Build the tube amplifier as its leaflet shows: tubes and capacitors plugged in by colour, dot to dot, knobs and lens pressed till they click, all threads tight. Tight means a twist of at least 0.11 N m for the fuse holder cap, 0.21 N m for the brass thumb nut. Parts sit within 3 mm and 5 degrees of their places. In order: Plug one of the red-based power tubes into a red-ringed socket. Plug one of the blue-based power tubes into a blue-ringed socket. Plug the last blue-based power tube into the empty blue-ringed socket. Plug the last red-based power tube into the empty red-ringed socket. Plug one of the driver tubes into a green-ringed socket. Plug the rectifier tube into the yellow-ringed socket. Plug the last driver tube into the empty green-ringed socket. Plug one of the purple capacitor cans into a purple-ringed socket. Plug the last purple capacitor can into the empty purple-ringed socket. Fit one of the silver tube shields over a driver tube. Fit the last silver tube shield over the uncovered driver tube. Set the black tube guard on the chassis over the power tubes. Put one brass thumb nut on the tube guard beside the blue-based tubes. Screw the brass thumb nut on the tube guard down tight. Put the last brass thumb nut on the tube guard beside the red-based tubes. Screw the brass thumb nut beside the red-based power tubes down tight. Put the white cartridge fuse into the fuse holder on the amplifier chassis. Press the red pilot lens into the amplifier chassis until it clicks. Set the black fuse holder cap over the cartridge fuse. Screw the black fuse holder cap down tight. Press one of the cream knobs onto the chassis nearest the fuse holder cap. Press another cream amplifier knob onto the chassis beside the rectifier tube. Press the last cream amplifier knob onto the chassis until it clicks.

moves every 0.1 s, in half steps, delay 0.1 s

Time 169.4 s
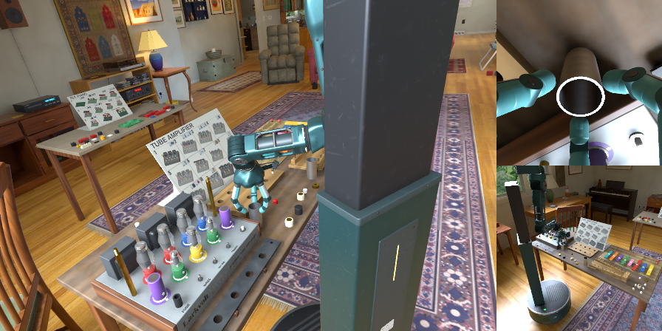C527 R486637446500600501488501401046t500469652i527516652m473516652e547562418

Rt500504500i496498500m504498500
Rt500504500i496498500m504498500
Rt500499500i501500500m504498500
Rt500501500i499499500m501500500
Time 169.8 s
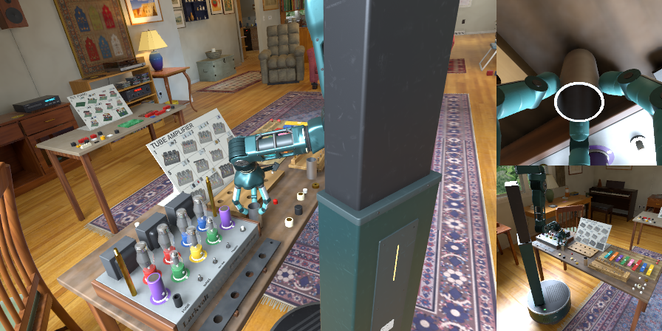C527 R486638446500600500488500401038t500472652i524514653m477513653e547562418

Rt500505498i492496497m506496497
R500498500t500510497i487492495m510494495
R500484500500498500500t500510497m511494495
R498464499500492500500i488493495
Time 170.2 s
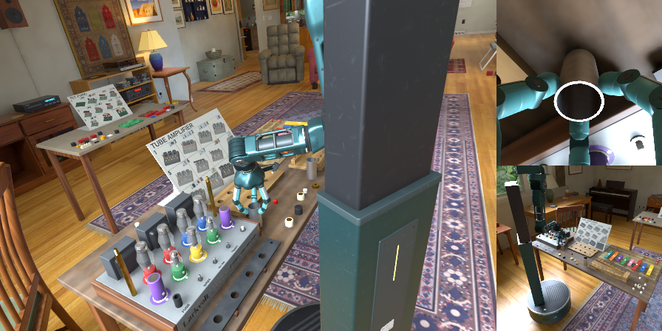C527 R486638446500600500488500401036t500473652i524514653m479512652e547562418

R497440498500482500500t500509497
R492420493500468500500
R481404482500452500500t500510496i487492494m511494495
R469398470500438500500t500511495i486491493m513493494
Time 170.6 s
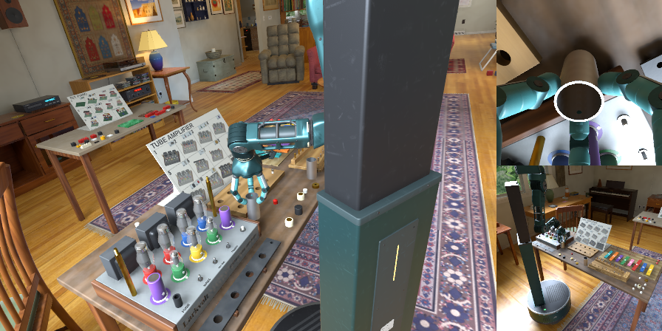C527 R485626446499600501501501400035t500473652i523513652m479512652e551561418

R451408454500430500500t500513495i484490492m514492493
R434426439500426500500i483490492m515491493
R422450428500428500500i484490492
R416470422498432499500i484490492
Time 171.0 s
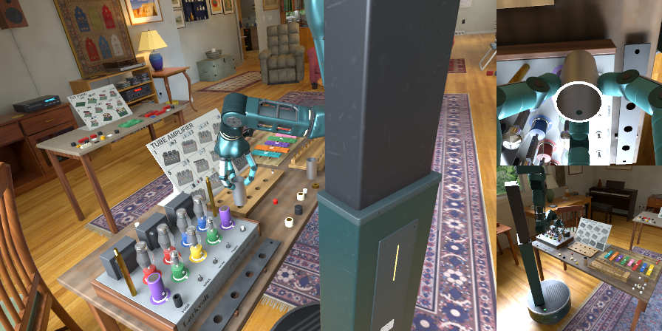C527 R476607436499600501549501413035t500473652i523513652m479512652e550562421

R422482428498444499500
R435490438497458501500
R453498453497472501500
R469504470499484502500i484489492m514491493
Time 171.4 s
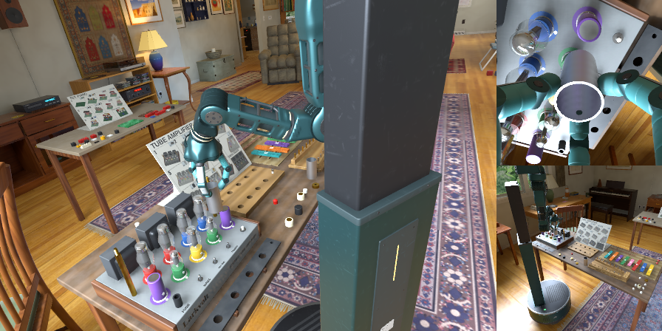C527 R460602421500600501581501441035t500473652i523513652m479512652e536564422

R485506486t500511496i486491494m512493495
R496502495499498502500t500509497i489492495m509494496
R500500500i489492495
Ri489492495
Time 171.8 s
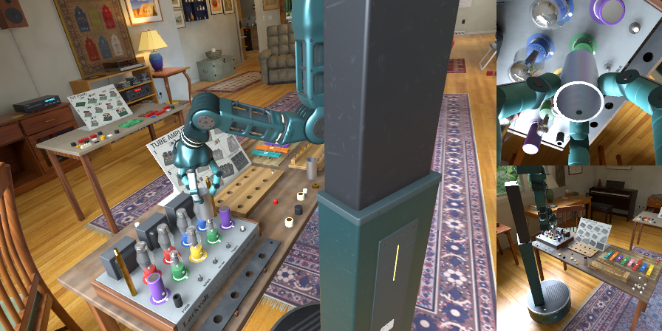C527 R455603417499600501585501447035t500473652i523513652m479512652e533564421

Ri489492495
Ri489492495
R501502498i489492495
R504508498i489491495m509494496
R505520499499502502500i489491495m509494496
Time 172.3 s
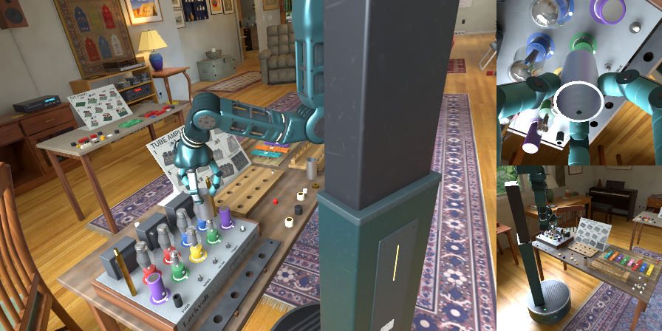C527 R455603417499600500585501447035t500473652i523513652m479512652e533564421

R503532499501506503500i489491495m509494496
R501542498502510501500i489491495m509494496
R500550500500512500500i489491495m509494496
R500554500500514500500i489491495m509494496
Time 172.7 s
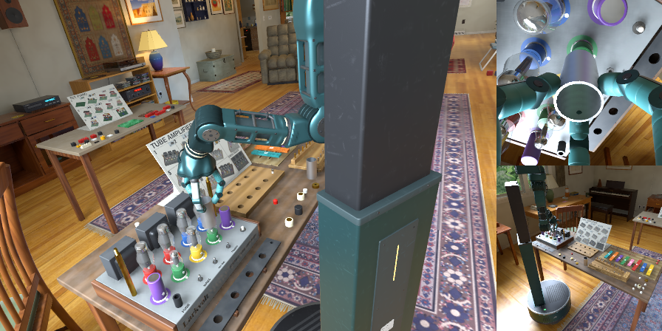C527 R456611416498600501582502443035t500473652i523513652m479512652e535564422

R500552500500514500500t500510496i489491495m510493496
R500542500500510500500i490491495m509494496
R500530500i490491495m509494496
R500518500500494500500i490491495m509494496
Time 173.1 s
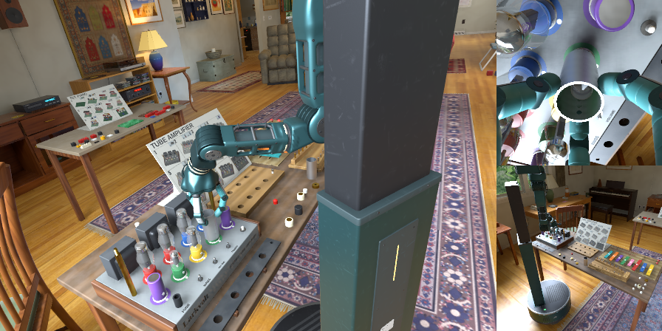C527 R456621416499600501577501436035t500473652i523513652m479512652e534564422

R500508500500478500500i489491495m509494496
R502504501500466500500i489491495m509494496
R502504501499462502500i490491495m509494496
R500504500499480502500i490491495m509494496
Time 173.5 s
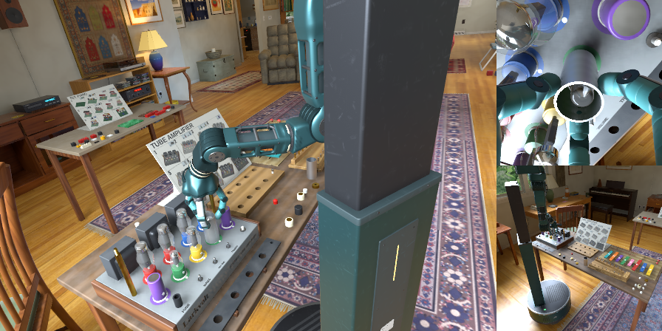C527 R456623416499600500587501451035t500473652i523513652m479512652e536564422

R500506500500510500500t500511496i488490494m511493495
R500506500500522500500t500512495i487489493m512492494
R500504500500514500500t500514495i485488493m514491494
Ri486488494m514491494
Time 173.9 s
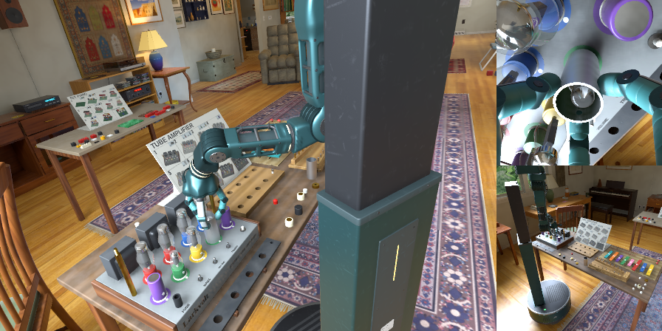C527 R456623416498600500585502448035t500473652i523513651m479512652e536564422

R502504501i486488494m514491494
Ri486488494m514491494
R502502501500506500500i486488493m514491493
R502500501500516500500i486488493m514491493
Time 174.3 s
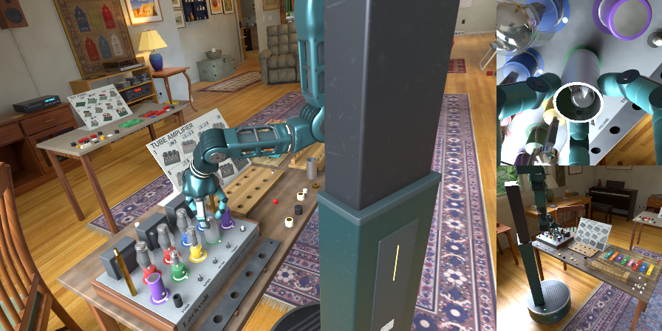C527 R456623416498600500585502447035t500473652i523513652m479512652e536564422

R500498500500508500500i485487493m514491493
R498498499500486500500t500510496i490490496m508494496
R500500500500482500500i490490496m508494496
R500502500500496500500i490490495m508494496
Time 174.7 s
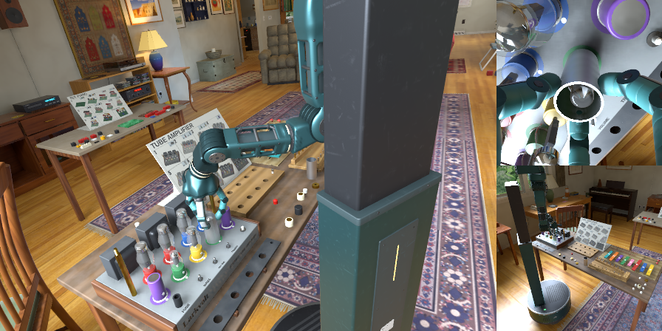C527 R456623416499600500585501448035t500473652i523513652m479512652e536564422

R500504500500506500500i490490495m508494496
Ri490490495m509494496
Ri489490495m509493496
Rt500512495i488488494m511492495
Rt500513495i486487493m513491494
